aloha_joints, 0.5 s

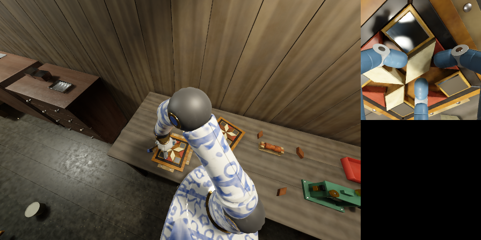R joints -61 40 1 119 -3 21 43, 245 352 824, 1 1 -100, 93 38 1, 35, tips 0 -26 132, 22 12 133, -21 13 132. Torso joints 570. Base. Camera 7 175 1583, 52 19 -83, 34 -94 0
[-1.069, 0.701, 0.022, 2.073, -0.049, 0.359, 0.743, 0.24, 0.000, -0.026, 0.132, 0.022, 0.012, 0.133, -0.021, 0.013, 0.132, 0.570, 0.000, 0.000, 0.000]

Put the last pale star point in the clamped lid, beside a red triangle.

[-1.004, 0.647, 0.037, 2.054, -0.074, 0.437, 0.664, 0.31, 0.000, -0.030, 0.132, 0.026, 0.015, 0.133, -0.027, 0.015, 0.132, 0.570, 0.000, 0.000, 0.000]
